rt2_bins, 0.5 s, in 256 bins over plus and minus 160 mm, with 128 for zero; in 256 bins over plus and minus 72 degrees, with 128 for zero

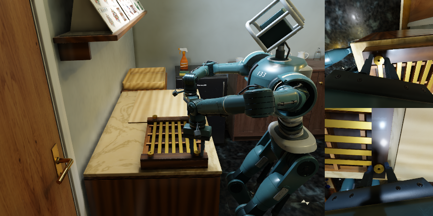R 417 -157 73, 0 0 -100, 28 -96 0, 33. L 416 222 73, 0 0 -100, 95 -31 0, 33. Base. Camera 511 1215 708, 4 -92 -39, -100 -3 -4

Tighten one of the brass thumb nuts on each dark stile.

0 128 128 128 128 128 172 210 128 128 128 128 128 172 211 128 128 128
